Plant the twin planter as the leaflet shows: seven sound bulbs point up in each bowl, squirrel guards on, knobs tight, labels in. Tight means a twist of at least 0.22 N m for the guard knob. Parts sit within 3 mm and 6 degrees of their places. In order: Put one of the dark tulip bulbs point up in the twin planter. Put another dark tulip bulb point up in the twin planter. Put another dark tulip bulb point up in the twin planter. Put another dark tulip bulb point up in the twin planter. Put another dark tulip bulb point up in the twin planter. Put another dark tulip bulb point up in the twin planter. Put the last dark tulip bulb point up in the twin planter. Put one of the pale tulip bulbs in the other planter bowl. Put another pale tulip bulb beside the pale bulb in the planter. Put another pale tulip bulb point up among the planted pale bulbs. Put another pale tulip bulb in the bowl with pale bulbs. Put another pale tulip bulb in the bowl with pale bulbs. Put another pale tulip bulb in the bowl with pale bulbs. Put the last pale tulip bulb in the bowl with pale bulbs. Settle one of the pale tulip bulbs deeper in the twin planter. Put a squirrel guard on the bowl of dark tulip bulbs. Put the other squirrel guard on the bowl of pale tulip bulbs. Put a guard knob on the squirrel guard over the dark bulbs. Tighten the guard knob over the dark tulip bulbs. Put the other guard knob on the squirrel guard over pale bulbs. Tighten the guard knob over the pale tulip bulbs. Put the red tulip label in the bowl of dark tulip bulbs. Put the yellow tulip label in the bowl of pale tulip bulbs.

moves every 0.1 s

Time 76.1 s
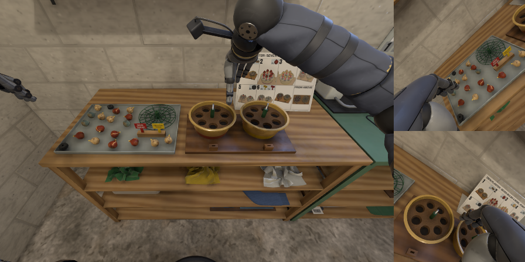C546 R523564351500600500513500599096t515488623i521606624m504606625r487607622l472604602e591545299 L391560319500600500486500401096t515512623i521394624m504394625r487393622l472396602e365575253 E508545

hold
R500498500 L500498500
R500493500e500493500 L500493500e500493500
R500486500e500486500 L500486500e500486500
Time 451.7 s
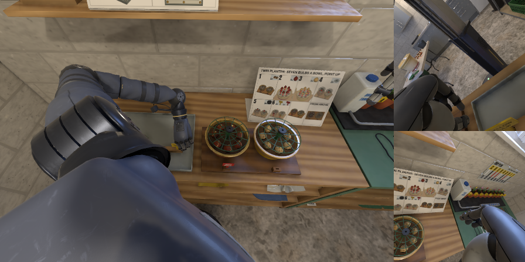C558 R596559311500600500573500569096t515488623i521606624m504606625r487607622l472604602e616540228 L482664330518598489498512599002t515465625i516441626m506457574r490459565l478461559e418579336 E546557

L460506521508505493500
L469506516509505494500
L478505511507504495500
L489503505504502498500
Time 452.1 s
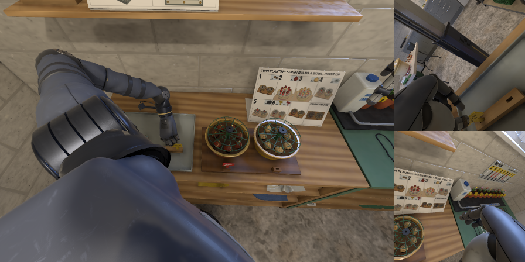C558 R596559311500600500573500569096t515488623i521606624m504606625r487607622l472604602e616540228 L471666337526597498505501600002t515465625i516441626m506456574r490459566l478461559e413568336 E546557

hold
hold
hold
L501507500499500499500t500506500i499494500
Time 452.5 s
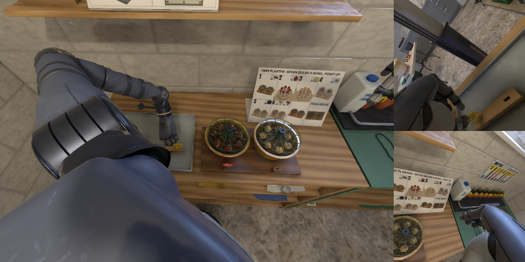C558 R596559310500600500573500569096t515488623i521606624m504606625r487607622l472604602e615540227 L470667337525597499505500600002t515466625i516441625m506456574r490459566l478461559e412567336 E546557

L501515500i499493500
L501517499
L500514499500499500500
L500508500
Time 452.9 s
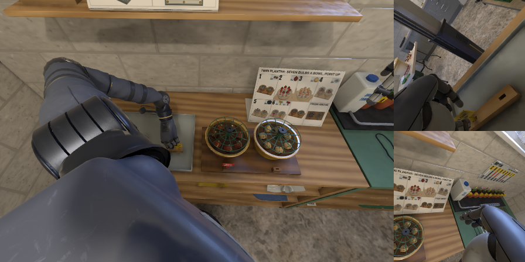C558 R596559310500600500573500569096t515488623i521606624m504606625r487607622l472604602e616540227 L471673337526596498504501600011t515471625i515435625m506456574r490459566l478461559e413573335 E546557

L500503500
hold
hold
Lt500494500i500505500
hold
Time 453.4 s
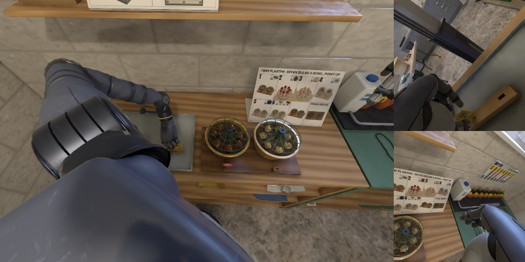C558 R596559311500600500573500569096t515488623i521606624m504606625r487607622l472604602e615540228 L471674337526596498504501600009t515470625i515436626m506456574r490459566l478461559e414574335 E546557

Lt500494500i500506500
Lt500494500i501506500
Lt500495500i501506500
Lt500494500i501506500
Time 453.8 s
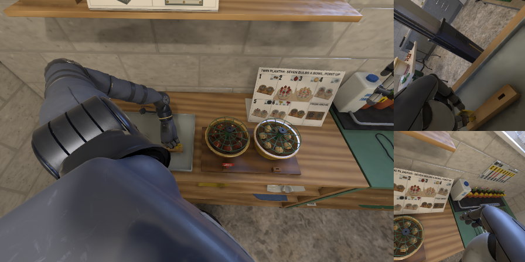C558 R596559310500600500573500569096t515488623i521606624m504606625r487607622l472604602e616540228 L471674337526596498504501600000t515462625i516443626m506456574r490459566l478461559e414574335 E546557

Lt500495500i501506500
Lt500496498i500505498
Lt500492497i501508497m500500498r500500498l501499498
Lt501487495i502512495m500500497r500500497
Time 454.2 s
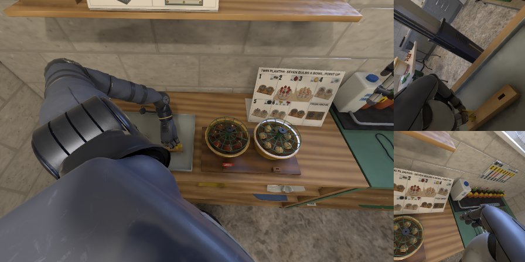C558 R596559310500600500573500569096t515488623i521606624m504606625r487607622l472604602e616540228 L471674337526596498504501600000t515460625i516446626m506456574r490459565l479461559e414573335 E546557

Li502511496m500500497l501499497
Li502512496m500500497r500500497
Lm500500497r500500497l501500498
Lm500500497l500500498
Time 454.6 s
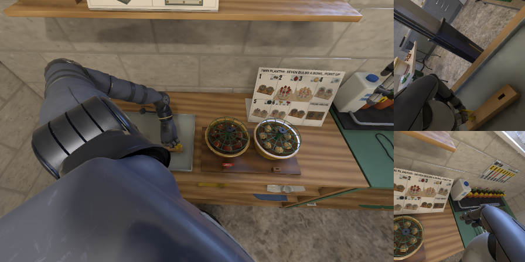C558 R596559310500600500573500569096t515488623i521606624m504606625r487607622l472604602e616540228 L471674337526596498504501600000t515460624i516447626m506456569r490459561l479460555e414574335 E546557

Lm500500497r500499497l500500498
L500493500
L500482500m500500497r500499497l500499498
L507476498499501501500
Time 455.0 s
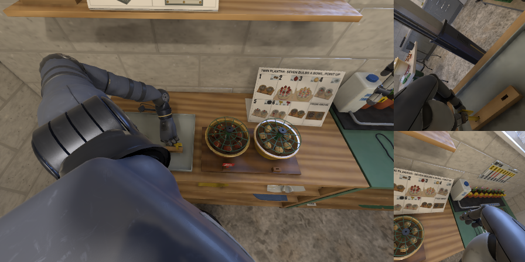C558 R596559310500600500573500569096t515488623i521606624m504606625r487607622l472604602e616540227 L471669337526597498504501600000t515460624i516447626m506456565r490458558l478460553e413570335 E546557

L521477493497501501500m500500497r500499498l500499498
L536483486495501501500
L548491479493501501500
L554495473493501501500t502488496m500499499r500499499l500499499e525539504
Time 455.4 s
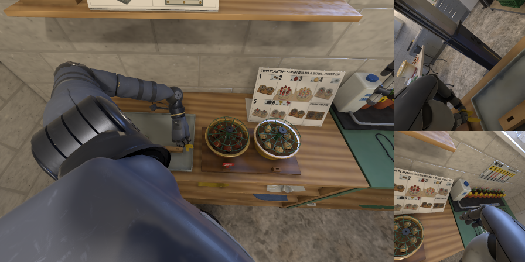C558 R596559311500600500573500569096t515488623i521606624m504606625r487607622l472604602e616540228 L488663330524596490506509599000t515460624i516447626m506456563r490458557l478459551e417577336 E546557

L555496470495501501500
L554496469496501501500
L554497469497500501500
L554497469498500501500
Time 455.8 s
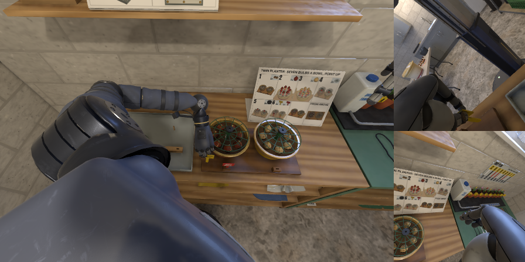C558 R596559311500600500573500569096t515488623i521606624m504606625r487607622l472604602e616540228 L511661316522596484507515599000t515460625i516447626m506455563r490457556l478458551e430593337 E546557

L555497470
L556497473499499500500
L557497476e549522498
L558497479501499499500
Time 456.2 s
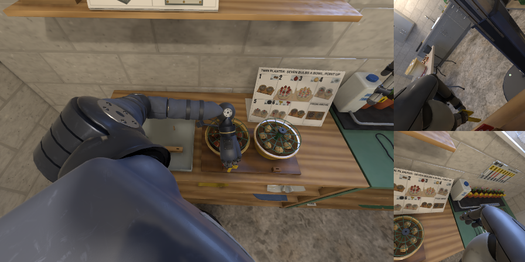C558 R596559310500600500573500569096t515488623i521606624m504606625r487607622l472604602e615540228 L535660305522596483506516599000t515460625i516447626m506455563r490457556l478458551e450605336 E546557

L559497483503498499500
L560498487503498499500
L561498492504498499500
L562498499505498499500
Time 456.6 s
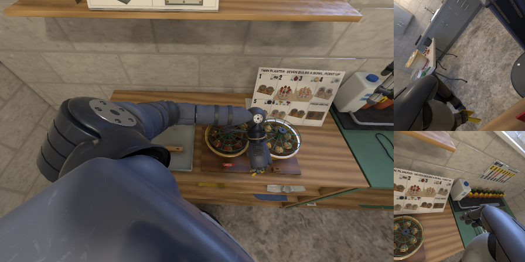C558 R596559311500600500573500569096t515488623i521606624m504606625r487607622l472604602e615540228 L561659301523597489504511599000t515460625i516447626m506455563r490457556l478458551e474610333 E546557

L561499505506498498500
L557501509507497498500
L550504513507497497500
L538508514506498497500
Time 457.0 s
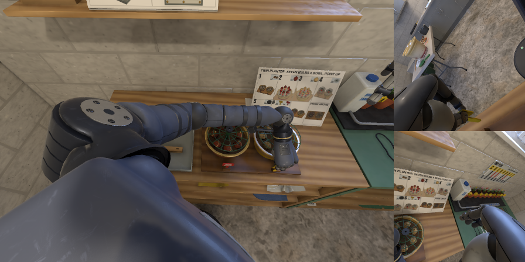C558 R596559311500600500573500569096t515488623i521606624m504606625r487607622l472604602e615540228 L585660305525597498500502600000t515460625i516447626m506455563r490457556l478458551e497606328 E546557

L525513512505499498500
L513513508504499499500
L504507504
L500502502
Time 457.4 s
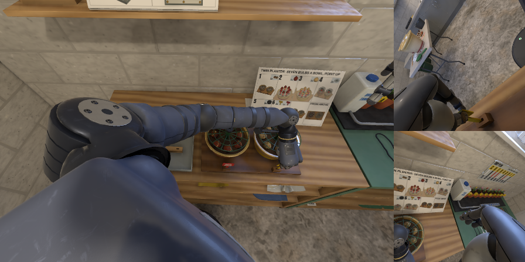C558 R596559311500600500573500569096t515488623i521606624m504606625r487607622l472604602e615540228 L590664308526596502499498600000t515460625i516447626m506455563r490457556l478458551e504605324 E546557

hold
hold
L499501501497499499500
L499501503494498499500
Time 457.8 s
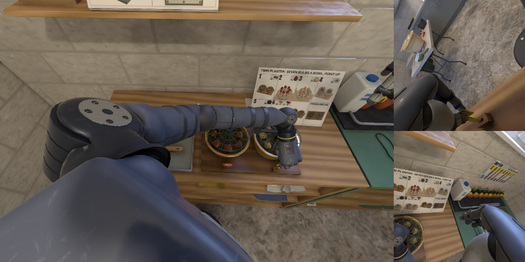C558 R596559311500600500573500569096t515488623i521606624m504606625r487607622l472604602e615540228 L590665308527596500498500600000t515460625i516447626m506455563r490457556l478458551e504605325 E546557

hold
hold
hold
hold
L501500500
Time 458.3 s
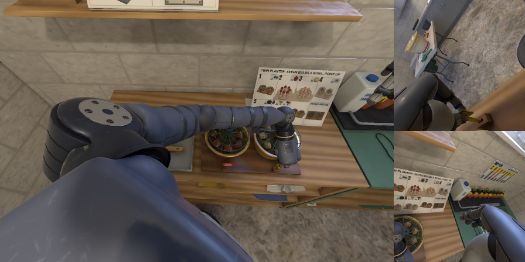C558 R596559311500600500573500569096t515488623i521606624m504606625r487607622l472604602e615540228 L590665309527596498497503600000t515460625i516447626m506455563r490457556l478458551e504605324 E546557

L501500500
L501501499
L500503499
L500505500
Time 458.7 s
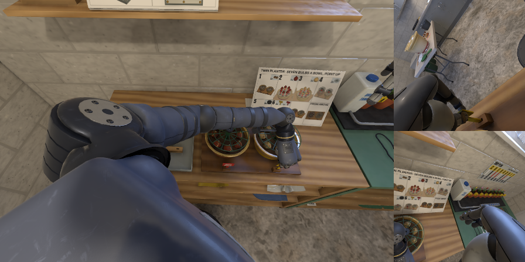C558 R596559310500600500573500569096t515488623i521606624m504606625r487607622l472604602e615540228 L590666308527596498497503600000t515460625i516447626m506455563r490457556l478458551e504605324 E546557

L500506501
L500506501
L500505500
L500505500
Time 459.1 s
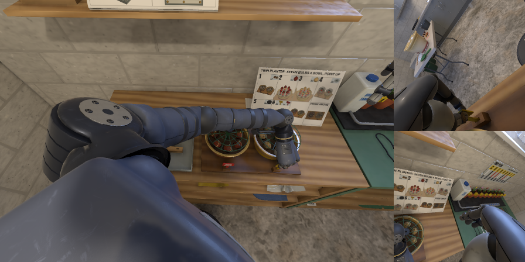C558 R596559311500600500573500569096t515488623i521606624m504606625r487607622l472604602e615540228 L590668309527596498497503600000t515460625i516447626m506455563r490457556l478458551e505606323 E546557

L499506501
L499506501
L500505501
L500504501
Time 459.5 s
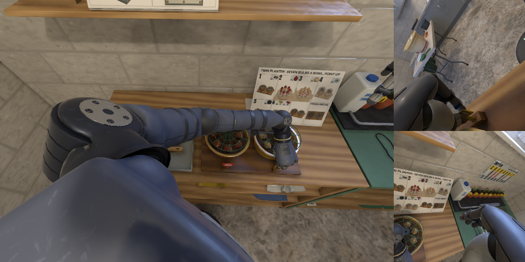C558 R596559311500600500573500569096t515488623i521606624m504606625r487607622l472604602e615540228 L590671309527596498497503600000t515460625i516447626m506455563r490457556l478458551e505606322 E546557

L500503500
hold
hold
hold
Lt502493498i501507498
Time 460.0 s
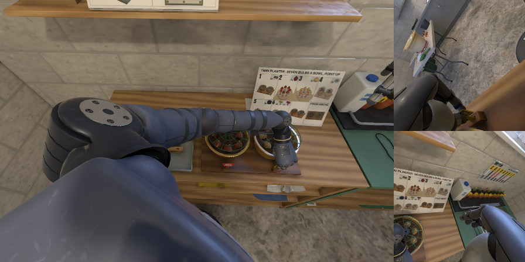C558 R596559311500600500573500569096t515488623i521606624m504606625r487607622l472604602e615540228 L590671309527596498497503600000t515460625i516446626m506455563r490457556l478458551e506606322 E546557

Lt500499500i500501500
Lt500501500i500499500
Lt500502500i500498500
L500500500t500503499i500497499
Lt500504499i499495499m500500502r500501501l500501501
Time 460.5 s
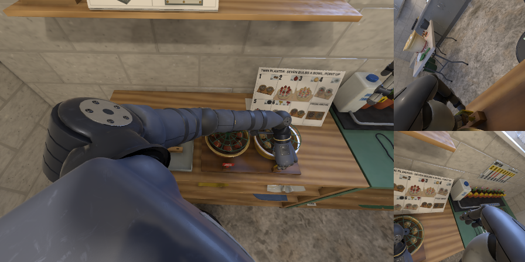C558 R596559310500600500573500569096t515488623i521606624m504606625r487607622l472604602e615540228 L590671309527596498497503600000t515463624i516444625m506455563r490457556l478458551e505606322 E546557

Lt500503500i499496500r500500503
Lm500501507r500501504l501502505
L500496500m500501504r500502507l501501503
L500486500m500501507l501501506
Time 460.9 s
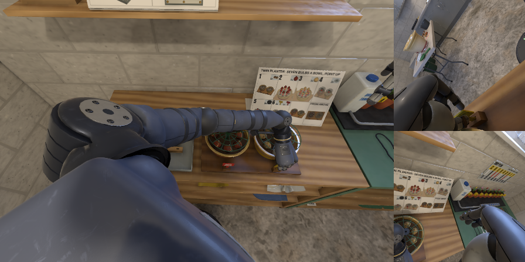C558 R596559311500600500573500569096t515488623i521606624m504606625r487607622l472604602e615540228 L590670309527596498497503600002t515465625i516440626m507456569r490459562l478460555e505606322 E546557

L497476500m500500505r500501504e493494513
L490469498500501502500i500501500m500500505r500500502l500501504
L482464495500501503500r500500502
L475458492500500503500
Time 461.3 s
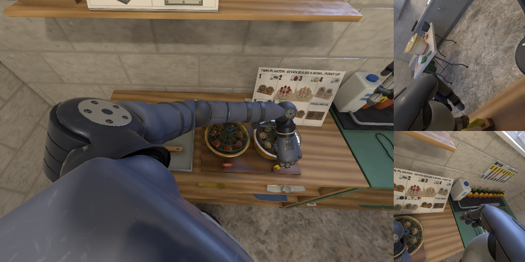C558 R596559310500600500573500569096t515488623i521606624m504606625r487607622l472604602e615540227 L585656308525597499498502600002t515465625i516441626m507456574r490460566l478461559e500604328 E546557

L470455491500500503500
L468454491500500504500
L468454491500500504500
L469454491500500504500
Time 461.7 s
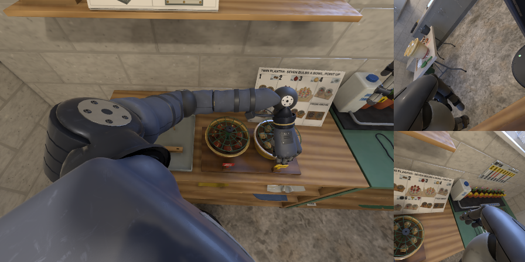C558 R596559311500600500573500569096t515488623i521606624m504606625r487607622l472604602e616540228 L571636304520598500498501600002t515465625i516441626m507456574r490460566l478461560e489601336 E546557

L470457491500500504500
L473462492500500504500e488486513
L476469493500500504500
L480476494500500504500
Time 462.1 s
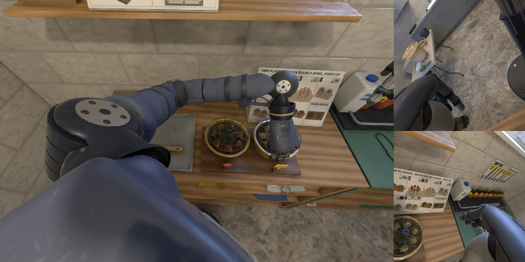C558 R596559311500600500573500569096t515488623i521606624m504606625r487607622l472604602e616540228 L559621301515599500498500600002t515465625i516441626m507456574r490460566l478461560e483596342 E546557

L486484496
L493493498
hold
hold
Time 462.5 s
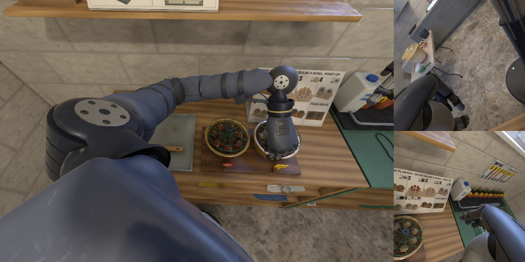C558 R596559310500600500573500569096t515488623i521606624m504606625r487607622l472604602e616540228 L556618300514599500497500600002t515465625i516441626m507456574r490460566l478461560e481594343 E546557

hold
hold
Lt500505500i499494500
Lt500514500i499486500
Lt500521500i499479500
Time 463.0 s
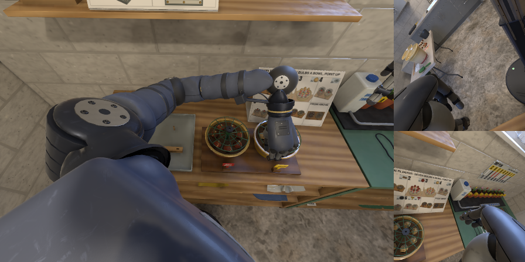C558 R596559310500600500573500569096t515488623i521606624m504606625r487607622l472604602e615540228 L557618300514599500498500600010t515471625i515435626m507456574r490460566l478461560e481594343 E546557

Lt501525500i500475500
Lt500526499i500474499
Lt501523499i501477498
Lt500518498i500484498
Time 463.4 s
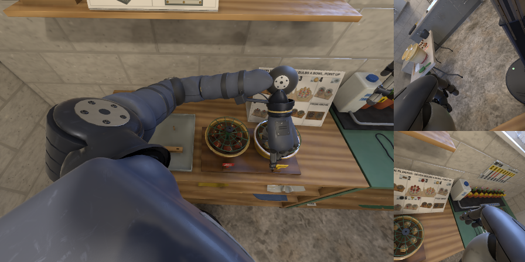C558 R596559310500600500573500569096t515488623i521606624m504606625r487607622l472604602e615540228 L557618300514599500498500600058t515502625i515403625m507456574r490460566l478461560e481594343 E546557

hold
hold
hold
hold
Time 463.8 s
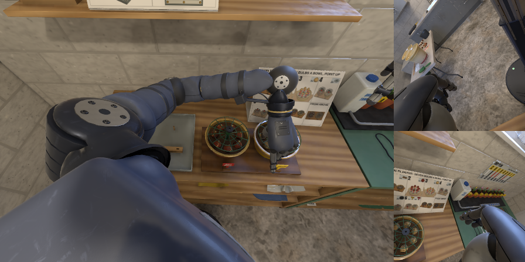C558 R596559311500600500573500569096t515488623i521606624m504606625r487607622l472604602e615540228 L557618300514599500498500600072t515512623i515395624m507456574r490460566l478461560e481594343 E546557

hold
hold
hold
hold
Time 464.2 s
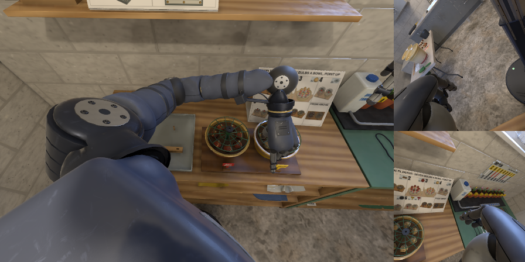C558 R596559311500600500573500569096t515488623i521606624m504606625r487607622l472604602e615540228 L557618300514599500498500600072t515512623i515395624m507456574r490460566l478461560e481594343 E546557

hold
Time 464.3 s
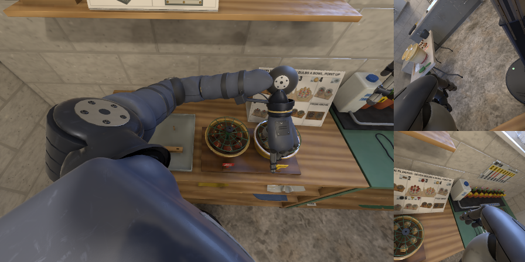C558 R596559311500600500573500569096t515488623i521606624m504606625r487607622l472604602e615540228 L557618300514599500498500600072t515512623i515395624m507456574r490460566l478461560e481594343 E546557

hold
hold
hold
hold
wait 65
done
